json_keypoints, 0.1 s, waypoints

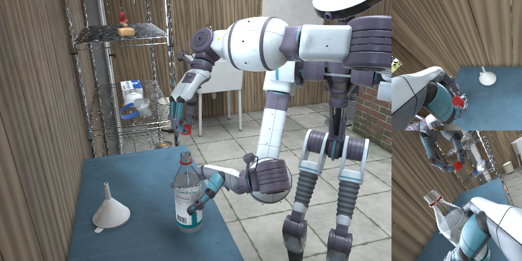R 741 -271 110, 74 -53 -40, -58 -81 0, 103, tips 21 -3 153, 30 121 155, 6 119 154. L 615 -340 270, 1 0 -100, -100 -4 -1, 24, tips 22 -37 152, 34 -81 154, 9 -82 153. Camera 1364 171 638, -78 -49 -39, -52 85 -4
{"right": {"points": [652.1, -206.8, 159.0, 777.2, -220.9, 110.5, 705.2, -320.8, 110.3], "thumb": [21.3, -3.3, 153.0], "index": [29.7, 121.3, 154.6], "middle": [5.9, 119.0, 154.0]}, "left": {"points": [614.5, -340.2, 390.2, 593.3, -341.3, 270.0, 637.6, -339.7, 270.3], "thumb": [21.6, -36.8, 152.4], "index": [33.7, -80.7, 154.0], "middle": [9.2, -82.3, 153.4]}}

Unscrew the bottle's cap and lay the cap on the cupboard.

{"right": {"points": [641.6, -199.9, 157.1, 766.6, -215.5, 109.1, 693.8, -314.8, 109.6], "thumb": [21.4, -3.2, 153.1], "index": [29.8, 119.8, 154.3], "middle": [6.0, 119.3, 154.0]}, "left": {"points": [599.2, -349.2, 363.1, 584.3, -350.0, 243.0, 615.1, -350.0, 243.2], "thumb": [24.4, -64.9, 142.4], "index": [32.0, -68.6, 149.7], "middle": [8.5, -68.7, 148.3]}}
